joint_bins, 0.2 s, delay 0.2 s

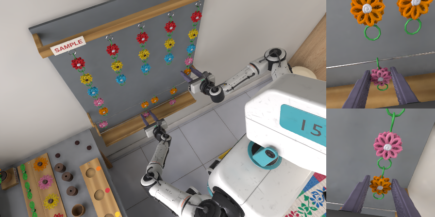R joints 87 48 -109 122 8 -85 -74, 587 -244 259, 90 -23 -37, -25 -97 0, 49. L joints 48 12 -96 60 -33 -41 -68, 652 18 1, 90 -23 -38, -25 -97 0, 45. Torso joints 320. Base. Camera 144 354 1190, 34 -33 -88, -69 -73 0

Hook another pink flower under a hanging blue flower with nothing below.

128 128 128 131 127 125 129 104 129 130 128 132 131 127 125 86 128 128 128 128
